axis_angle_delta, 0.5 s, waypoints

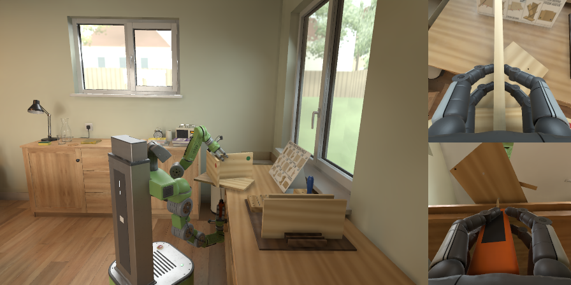R 498 -130 548, 1 -2 100, -71 -71 -1, 6, tips 20 -6 140, 18 17 143, -18 22 144, -18 -29 145. L 511 -142 910, 58 -34 -74, -51 -86 0, 8, tips 18 10 145, 18 -14 145, -18 -13 145, -18 11 146. Base. Camera -709 -1262 1362, 69 69 -20, 71 -70 1

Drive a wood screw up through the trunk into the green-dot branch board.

right position: 0.0 0.0 0.1; rotation: -0.53 -0.85 -0.01 0.1; gripper: 0.0; thumb: -0.2 1.7 -1.1; index: 0.0 -4.1 -2.6; middle: 0.0 -4.7 -2.9; ring: 0.0 5.3 -3.1
left position: 2.7 -2.9 0.6; rotation: -0.70 -0.68 0.19 0.2; gripper: 0.0; thumb: 0.0 -3.3 -2.3; index: 0.0 4.7 -3.7; middle: 0.0 4.7 -3.8; ring: 0.0 -4.6 -3.8
base: 0.0 0.0 0.0
